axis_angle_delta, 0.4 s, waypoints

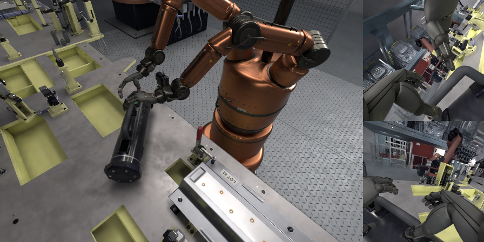R 621 -286 229, 46 43 -78, 77 -63 11, 65, tips 13 1 105, 18 78 105, 3 78 105, -10 79 102. L 653 -207 225, 58 -25 -78, -64 46 -62, 66, tips 13 0 105, 17 -78 106, 3 -78 105, -10 -78 102. Camera 894 341 784, -46 -48 -74, -73 68 1

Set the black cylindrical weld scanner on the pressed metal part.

right position: 1.9 1.9 -3.0; rotation: -0.89 -0.11 -0.45 3.5; gripper: 5.2; thumb: 0.0 0.7 0.0; index: 0.0 -0.9 0.0; middle: 0.0 -0.7 0.0; ring: 0.0 -0.7 0.0
left position: 3.3 -0.1 -2.6; rotation: -0.48 -0.63 -0.61 1.9; gripper: 5.5; thumb: 0.0 -0.6 0.0; index: 0.0 0.5 0.0; middle: 0.0 0.7 0.0; ring: 0.0 0.6 0.0
